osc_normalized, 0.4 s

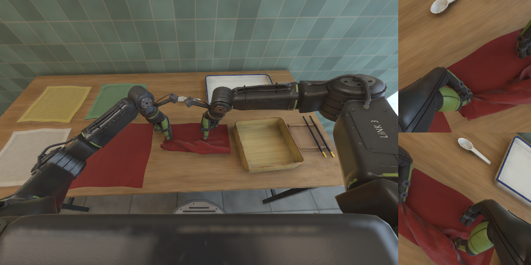R 434 -25 33, -43 15 -89, 90 3 -43, 32, tips 15 24 124, 24 70 125, 6 70 125, -10 40 66, -21 39 59. L 423 136 21, -57 -22 -80, -81 -3 58, 0, tips 15 -45 124, 24 -46 124, 7 -51 125, -10 -43 56, -22 -42 51. Base. Head 0 57. Camera 94 0 577, 54 0 -84, 0 -100 0

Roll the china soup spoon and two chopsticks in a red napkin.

[0.007, -0.006, 0.014, -0.007, -0.022, -0.001, 0.33, 0.000, 0.000, 0.000, 0.000, 0.000, 0.000, 0.000, 0.000, 0.000, 0.000, 0.000, 0.000, 0.000, 0.000, 0.000, -0.006, 0.001, 0.011, 0.000, -0.006, 0.000, 1.00, 0.000, 0.000, 0.000, 0.000, 0.000, 0.000, 0.000, 0.000, 0.000, 0.000, 0.000, 0.000, 0.000, 0.000, 0.000, 0.000, 0.000, 0.000, 0.000, 0.000]
